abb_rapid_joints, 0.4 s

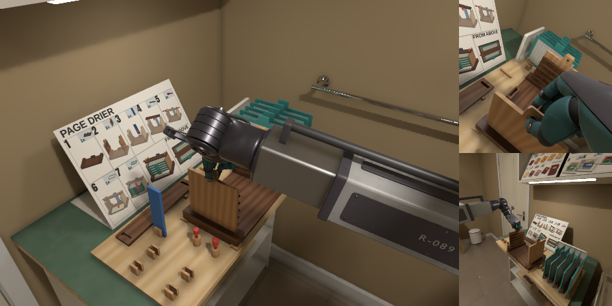R joints -18 98 101 -36 -88 92, 681 90 199, 18 7 -98, 31 -95 -1, 4, tips 14 39 121, 23 59 122, 5 55 123, -8 29 64, -17 31 57. Torso joints 661. Base. Camera 240 524 695, 54 -61 -57, -74 -67 2
MoveAbsJ [-17.8,98.2,100.9,-36.3,-87.8,91.8], vmax, fine, tool0;
g_MoveTo 3.5;
Set_thumb [14.0,38.6,121.5];
Set_index [22.6,58.9,121.8];
Set_middle [5.1,55.4,123.2];
Set_ring [-8.1,28.6,64.2];
Set_little [-17.0,31.2,56.6];
Set_torso [661.1];
Set_base [0.0,0.0,0.0];

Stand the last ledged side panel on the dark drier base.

g_MoveTo 7.4;
Set_thumb [14.4,35.9,121.8];
Set_index [22.6,60.1,121.9];
Set_middle [5.1,57.8,123.5];
Set_ring [-8.1,28.0,64.5];
Set_little [-17.5,30.8,56.6];
